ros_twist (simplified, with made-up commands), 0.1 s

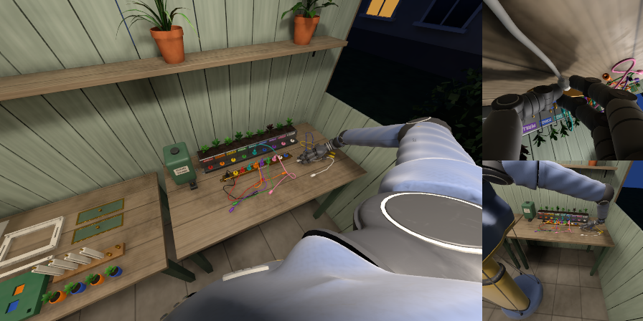R 669 -736 876, 29 76 -58, -76 56 34, 0, tips 0 -11 175, 15 17 178, -15 2 174. Base. Camera 127 -43 1736, 61 -26 -75, -40 -92 -1

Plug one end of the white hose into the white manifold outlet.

twist: {linear: {x: 0.005, y: 0.001, z: -0.044}, angular: {x: 0.00, y: 0.00, z: 0.00}}
gripper: {position: 0.000}
thumb: {thumb_x: 0.000, thumb_y: 0.000, thumb_z: 0.000}
index: {index_x: 0.000, index_y: 0.000, index_z: 0.000}
middle: {middle_x: 0.000, middle_y: 0.000, middle_z: 0.000}
cmd_vel: {linear: {x: 0.000, y: 0.000}, angular: {z: 0.00}}
